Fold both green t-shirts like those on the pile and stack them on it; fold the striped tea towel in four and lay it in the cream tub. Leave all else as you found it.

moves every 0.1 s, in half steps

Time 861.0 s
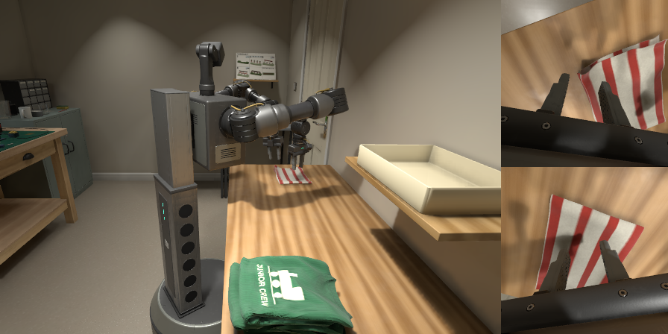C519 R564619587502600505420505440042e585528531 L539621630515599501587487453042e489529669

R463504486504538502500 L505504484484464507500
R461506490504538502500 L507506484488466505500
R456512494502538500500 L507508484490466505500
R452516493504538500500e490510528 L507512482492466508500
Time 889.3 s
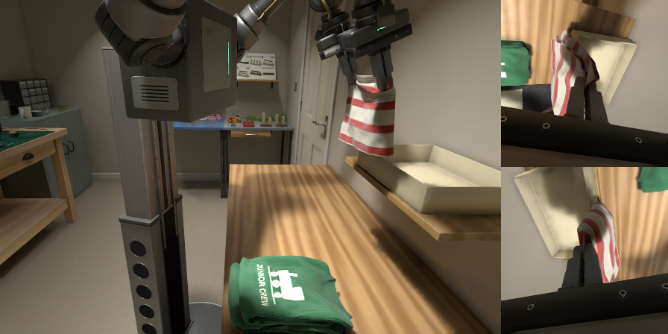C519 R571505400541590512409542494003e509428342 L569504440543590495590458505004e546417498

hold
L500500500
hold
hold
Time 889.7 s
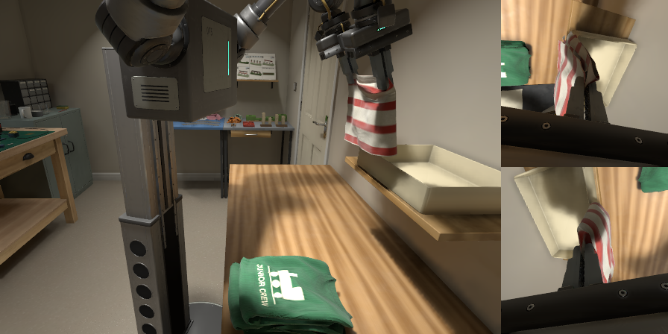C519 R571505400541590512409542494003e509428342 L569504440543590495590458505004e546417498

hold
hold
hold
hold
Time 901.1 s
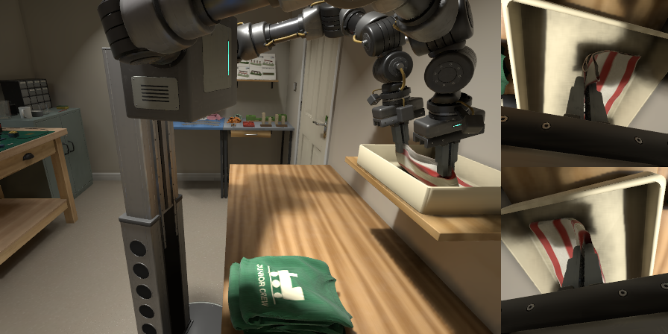C519 R606548389529595510405529495003e533461356 L604548428529595493596471505004e567459487

R494512502500498502500 L494512500
R494512502 L494512500
R494512502 L494512500
R494514500 L496512500498500502500
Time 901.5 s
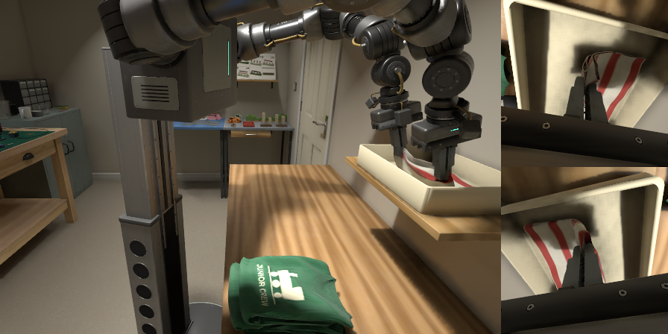C519 R605550389528595511404528494003e534463355 L603550428529595493596471505004e567460487

R494512500 L494512500
R496512500 L496512500
R496512500498500502500 L494512500
R496512500 L496514502
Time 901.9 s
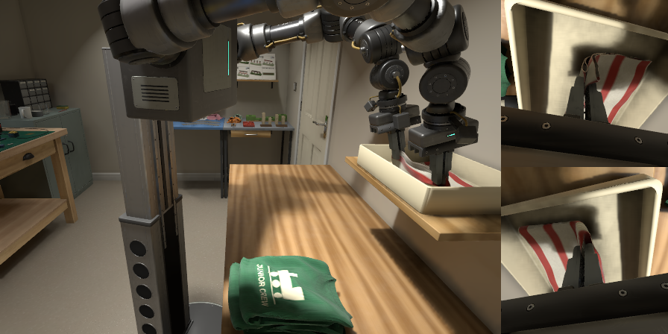C519 R605553389528596510404528494003e534464355 L602552428528596492596472506004e568462488

R496512500 L496512502
R496514500 L496514502500500502500
R496514500 L496512500
R496514500500500502500 L496512500
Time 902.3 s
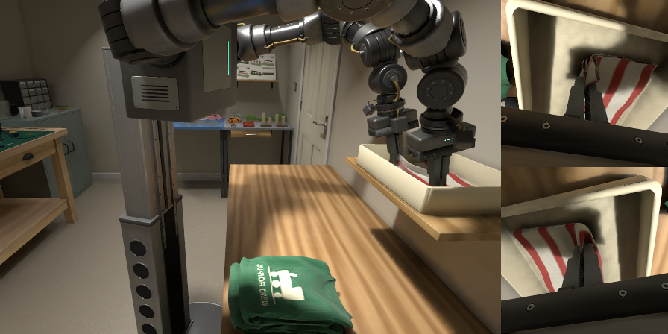C519 R604555389527596510404528494003e534465355 L601555428527596492596473506004e568464488

R498512500 L498512500
R498512500 L498514500e498502494
R498512500 L498514500500500502500
R496512500 L496512500
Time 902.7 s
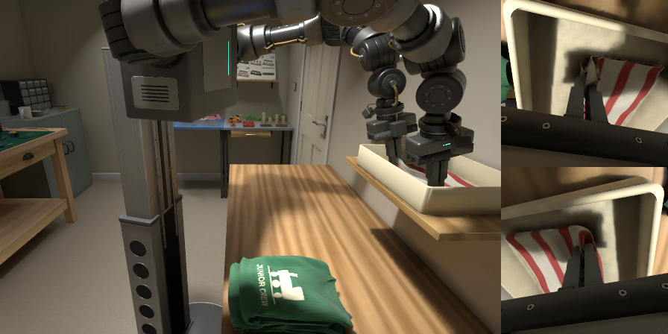C519 R604557389526596510404527494003e534467355 L601557428527596492596473505004e568464487

R496512498500500502500 L496512500
R498514500 L498512500
Re502502504 L498510500
R502498500500500500500 L502500502
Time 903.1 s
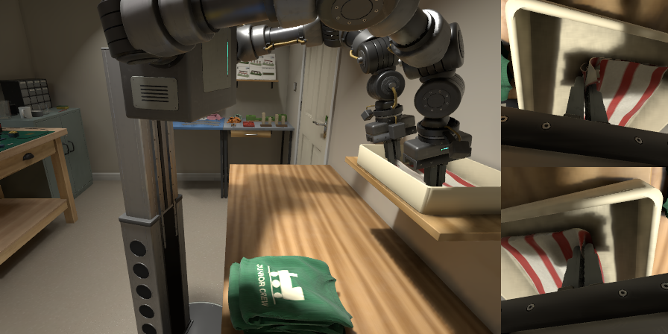C519 R603559388526596510404526494003e535468355 L600559428527596492596473506004e568465487

hold
hold
hold
L500500500
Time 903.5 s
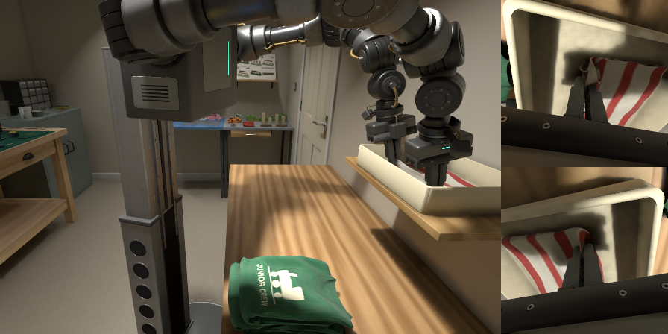C519 R603559388526596510404526494003e534467355 L601558428527596492596474506004e568465487

hold
hold
hold
R500500502500500500513 L500500500500500500512
hold
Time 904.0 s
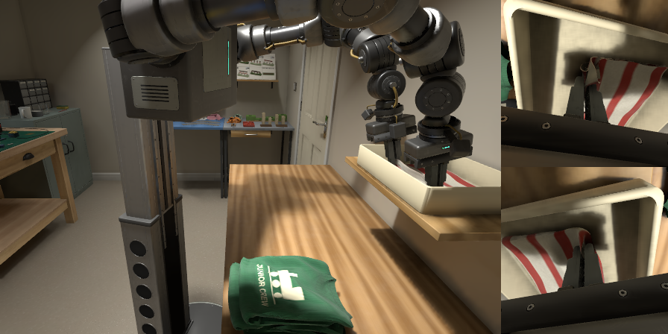C519 R603559388526596510404526494007e534467355 L601558428527596492596474506010e568465487

hold
hold
R500498500500500502503 L500500500500500502504
R496496500502500506500 L496498500500500506500
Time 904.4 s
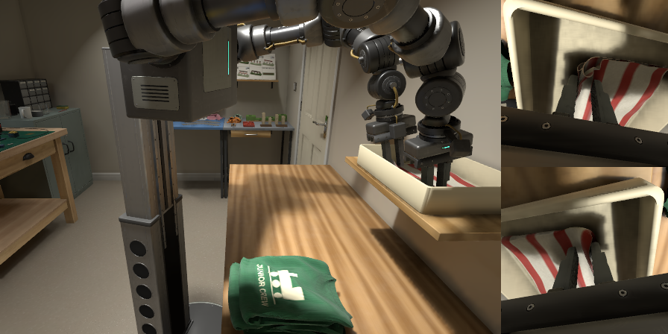C519 R603558388525596510404526494019e535467355 L601558428526596492597475506020e568465487

R492492500501500510503 L492494502501498510500
R488492499501500512500 L490494501501498512500
R488494501499500514500 L490496499499500512503
R488500501499500514500 L490500499499500514500
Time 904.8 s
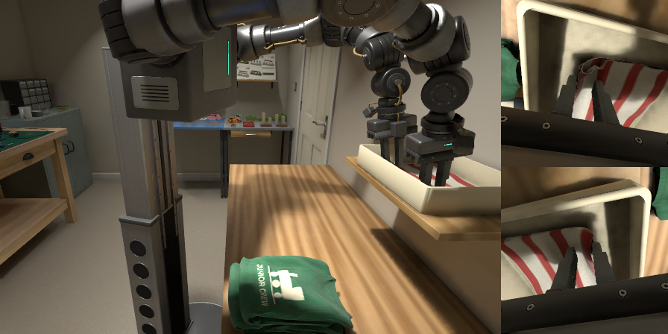C519 R601557388517598510402518494022e535467358 L599558428519598493598482506023e568465487

R490500501499500514500 L490500499499500514500
R490502499499500514500 L490500499499500514500
R490502499499500514500 L488502499499500514500
R488502497499500514500 L488502499499500514500
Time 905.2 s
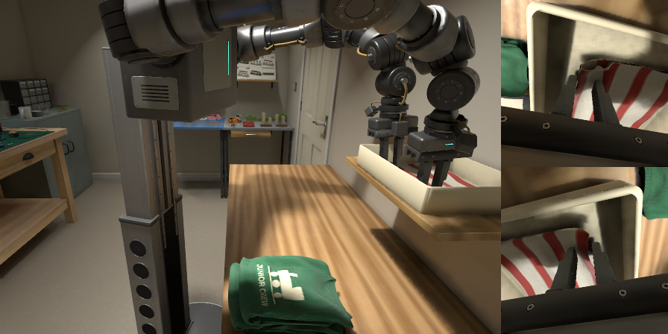C519 R600558388509599510401509494022e537467362 L597558428509599492599491506023e568466486

R488500499497500514500 L488500499499500514500
R488500499497500514500 L490498499499500514500
R490498499499500514500 L490498499499500514500
R490498499499500514500 L490498499499500514500
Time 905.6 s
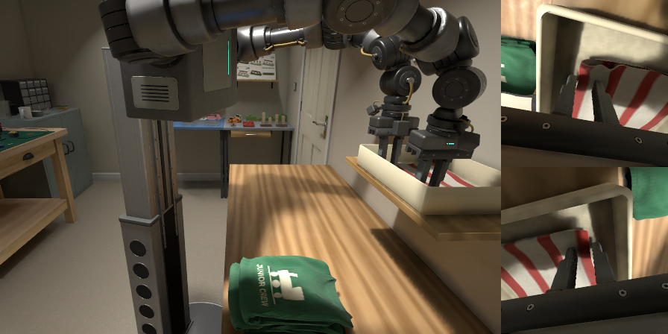C519 R597558388499600509400500494022e539468368 L595558428500600492600500506023e568467486

R492498500499500514500 L490498499499500514500
R494498502
hold
L498500500
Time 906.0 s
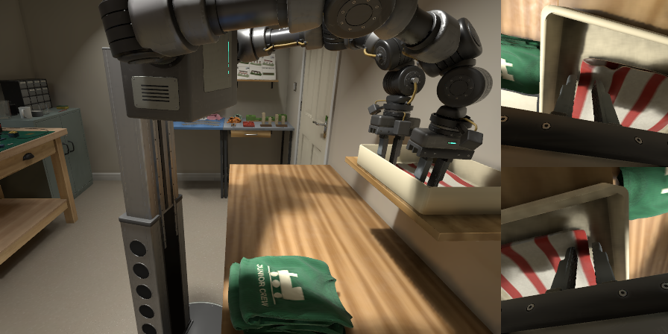C519 R597557388494599509400495494022e540469372 L594557428495600491600505506023e568468485

hold
hold
hold
R502492500500500496500 L504492502500500494500
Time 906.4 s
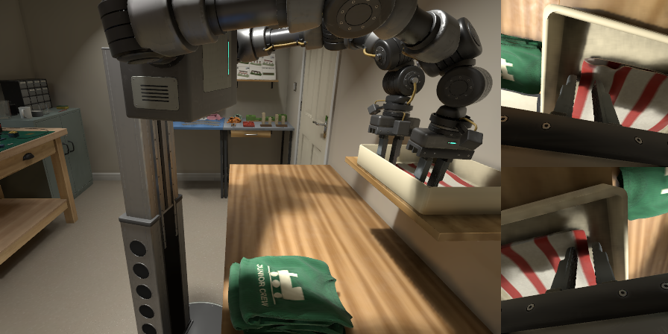C519 R597557388494599509400495494022e540469372 L594557428496600492600505506023e568468485

R506482500501500490500 L506482502499500490500
R506472498501500486500 L508472502499500486500
R504468498499500486504 L506468500501500486503
R504464500501500484500 L504462500501500484500
